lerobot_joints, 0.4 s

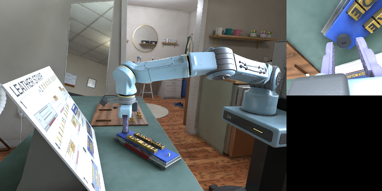R joints -27 80 -67 55 39 93 141, 741 59 51, 0 -1 -100, 21 98 -1, 35. Torso joints 525. Base. Camera 842 710 312, -24 -95 -21, -97 24 4
{"j1.pos": -27.2, "j2.pos": 79.5, "j3.pos": -67.1, "j4.pos": 54.7, "j5.pos": 39.4, "j6.pos": 93.3, "j7.pos": 141.4, "grip.pos": 49, "t1.pos": 525.2, "forward.pos": 0.0, "left.pos": 0.0, "turn_left.pos": 0.0}

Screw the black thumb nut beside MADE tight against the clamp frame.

{"j1.pos": -22.4, "j2.pos": 76.9, "j3.pos": -54.9, "j4.pos": 47.9, "j5.pos": 29.1, "j6.pos": 89.2, "j7.pos": 97.4, "grip.pos": 49, "t1.pos": 525.3, "forward.pos": 0.0, "left.pos": -0.2, "turn_left.pos": 0.0}
